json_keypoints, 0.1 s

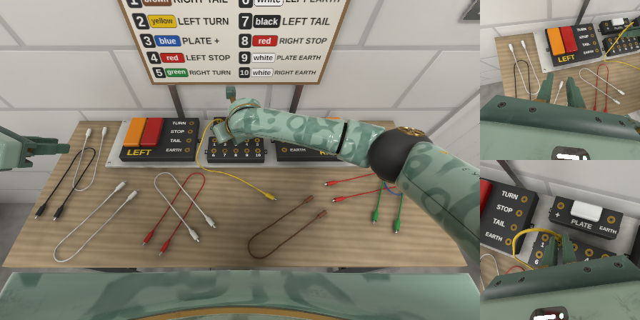R 545 42 80, 51 27 -82, 50 -87 3, 11. L 389 403 222, 56 -25 -79, -42 -91 -1, 26. Base. Head 0 57. Camera 107 0 604, 54 0 -84, 0 -100 0
{"right": {"points": [484.0, 9.6, 178.1, 537.1, 54.9, 79.2, 552.3, 28.4, 80.0]}, "left": {"points": [321.2, 433.6, 316.3, 379.2, 382.2, 221.8, 398.4, 424.0, 222.1]}, "base": [0.0, 0.0, 0.000], "head": [0.002, 1.000]}

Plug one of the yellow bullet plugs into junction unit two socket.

{"right": {"points": [481.3, 11.8, 177.6, 537.0, 52.5, 78.9, 547.0, 35.2, 79.4]}, "left": {"points": [321.0, 433.4, 316.4, 379.0, 382.0, 221.9, 398.2, 423.8, 222.2]}, "base": [-0.1, 0.1, 0.000]}
